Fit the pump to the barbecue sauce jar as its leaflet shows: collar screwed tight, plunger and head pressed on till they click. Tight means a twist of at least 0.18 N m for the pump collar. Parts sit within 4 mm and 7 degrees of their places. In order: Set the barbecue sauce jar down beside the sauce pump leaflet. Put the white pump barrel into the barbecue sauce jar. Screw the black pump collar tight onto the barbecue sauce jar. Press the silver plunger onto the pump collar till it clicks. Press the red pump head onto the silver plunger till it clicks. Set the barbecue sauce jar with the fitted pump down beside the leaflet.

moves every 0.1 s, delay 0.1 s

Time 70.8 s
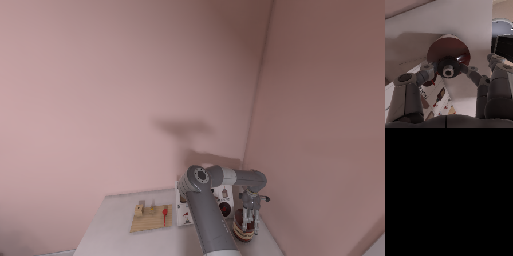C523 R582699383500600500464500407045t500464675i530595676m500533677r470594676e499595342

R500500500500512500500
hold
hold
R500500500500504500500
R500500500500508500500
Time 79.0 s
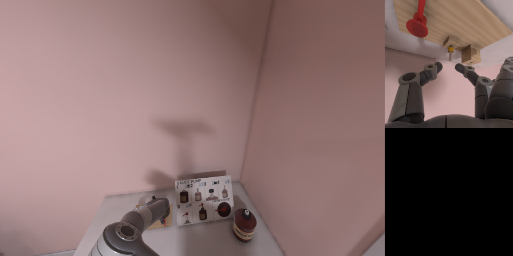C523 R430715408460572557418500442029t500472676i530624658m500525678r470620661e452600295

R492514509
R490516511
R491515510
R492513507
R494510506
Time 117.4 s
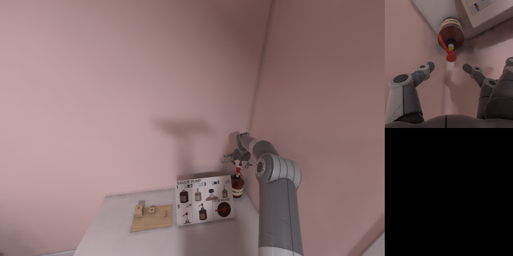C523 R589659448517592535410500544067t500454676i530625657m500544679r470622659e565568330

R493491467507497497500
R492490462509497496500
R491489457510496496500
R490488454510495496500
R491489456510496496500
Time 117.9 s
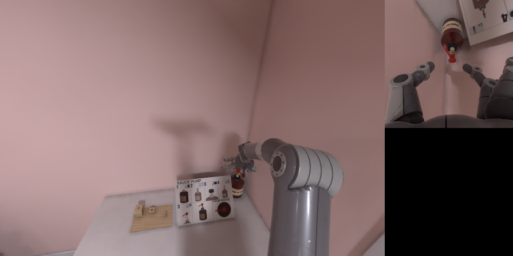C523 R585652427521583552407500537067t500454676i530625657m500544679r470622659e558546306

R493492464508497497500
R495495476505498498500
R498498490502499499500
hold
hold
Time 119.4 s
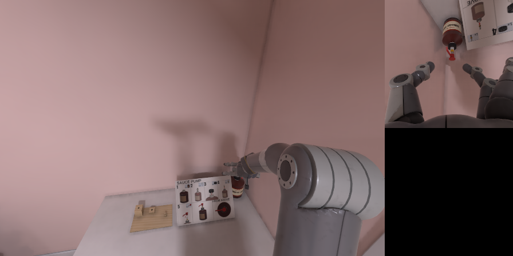C523 R583650416521577560406500534067t500454676i530625657m500544679r470622659e552540295

hold
hold
hold
hold
hold
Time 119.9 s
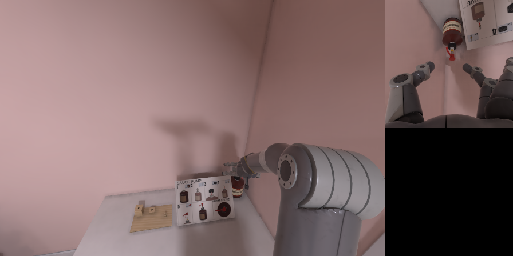C523 R583650416521577560406500534067t500454676i530625657m500544679r470622659e552540295

done
